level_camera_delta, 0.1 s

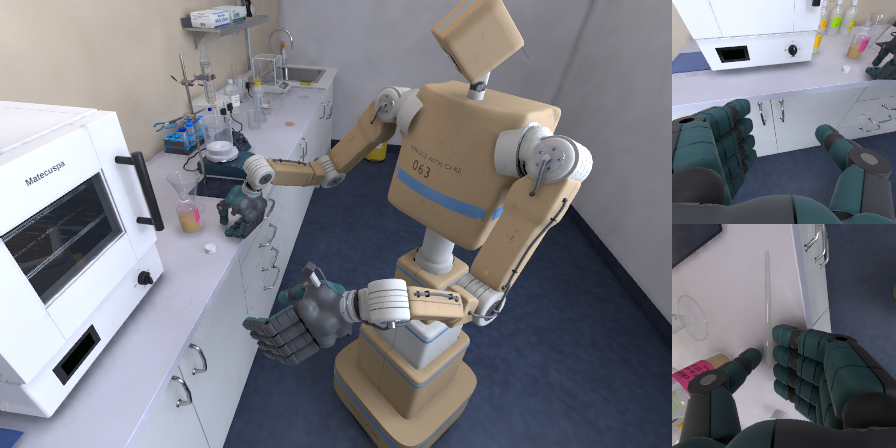R -315 716 973, -40 90 15, 84 43 -32, 17, tips 0 -47 182, 43 -4 172, 14 -4 172, -14 -4 172, -43 -4 172. L -104 607 500, -83 50 25, 29 0 96, 92, tips 0 61 180, 43 -57 184, 14 -57 184, -14 -57 184, -43 -57 184. Camera 726, 2 58 82, 100 -4 0

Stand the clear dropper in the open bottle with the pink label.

R500502500500500500495t500505500i500499500m500499500r500499500l500499500 L500500500500500500501t500501500i500499500m500499500r500500500l500500500
